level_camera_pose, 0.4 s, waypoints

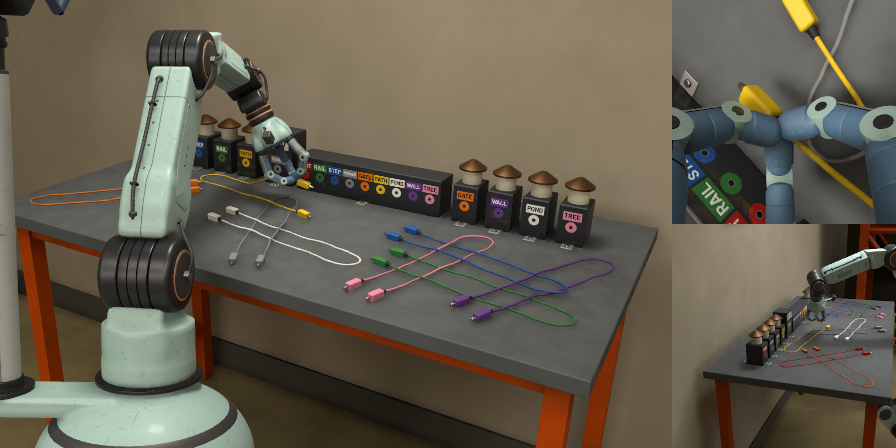R -83 523 1560, 47 87 -17, -78 50 38, 1, tips 0 -10 130, 8 0 134, -7 1 133. Base. Camera 582, 1 37 93, 100 -2 0
R479631640547587483422550538001t500500500i500500500m500500500 B500500500

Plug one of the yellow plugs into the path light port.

R465630646555583508416555502011t500512491i477491478m524490477
